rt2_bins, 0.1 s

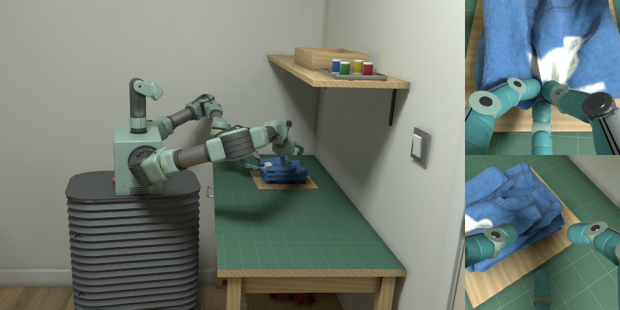R 624 -64 159, 52 63 -58, 48 -78 -41, 51, tips 0 -34 147, 29 17 147, -29 17 146. L 545 94 75, 75 -8 -66, 24 -90 38, 4, tips 0 8 148, 10 -5 148, -9 -6 149. Base. Camera -7 -1765 672, 21 94 -28, 98 -22 3

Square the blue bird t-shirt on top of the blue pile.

0 128 128 128 128 128 128 162 128 128 128 128 128 128 128 128 128 126 128 128 128 128 128 255 128 128 128 128 128 128 128 128 128 128 128 128
